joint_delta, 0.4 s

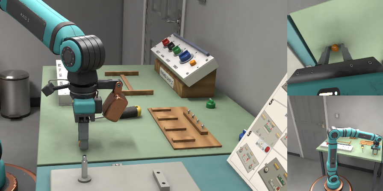R joints 35 0 110 0 70 -54, 534 -330 14, 0 0 -100, -33 94 0, 36. Base. Camera 774 -1249 448, -10 95 -31, 99 11 4

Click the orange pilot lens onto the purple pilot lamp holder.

R500500500500501500464 B500500500
